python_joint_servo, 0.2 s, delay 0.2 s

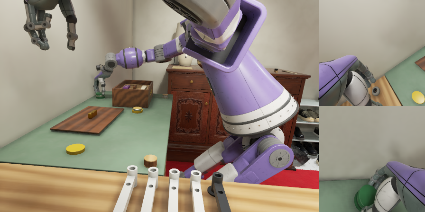R joints 91 59 -68 73 44 -62 63, 617 -465 795, 0 1 -100, 76 -64 0, 47, tips 15 14 125, 24 77 125, 6 76 125, -10 42 56. L joints 144 82 -83 127 85 -85 44, 441 298 1072, 0 0 -100, -100 2 0, 45, tips 15 -9 125, 21 -71 127, 4 -67 126, -10 -40 66. Torso joints 360. Base. Camera 170 769 1072, 6 -96 -27, -100 -8 4
right.servo_j([1.590, 1.021, -1.182, 1.276, 0.766, -1.074, 1.108])
right.gripper.move(0.047)
right.move_thumb(0.015, 0.014, 0.125)
right.move_index(0.024, 0.077, 0.125)
right.move_middle(0.006, 0.076, 0.125)
right.move_ring(-0.010, 0.042, 0.056)
left.servo_j([2.513, 1.430, -1.450, 2.213, 1.480, -1.483, 0.766])
left.gripper.move(0.045)
left.move_thumb(0.015, -0.009, 0.125)
left.move_index(0.021, -0.071, 0.127)
left.move_middle(0.004, -0.067, 0.126)
left.move_ring(-0.010, -0.040, 0.066)
torso.move(0.360)
base.move(0.000, 0.000, 0.000)

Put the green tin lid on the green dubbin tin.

right.servo_j([1.575, 1.011, -1.184, 1.258, 0.756, -1.053, 1.114])
right.gripper.move(0.032)
right.move_thumb(0.016, 0.030, 0.123)
right.move_index(0.023, 0.068, 0.124)
right.move_middle(0.006, 0.068, 0.123)
right.move_ring(-0.010, 0.041, 0.057)
left.servo_j([2.513, 1.429, -1.450, 2.212, 1.480, -1.483, 0.766])
left.move_thumb(0.015, -0.009, 0.124)
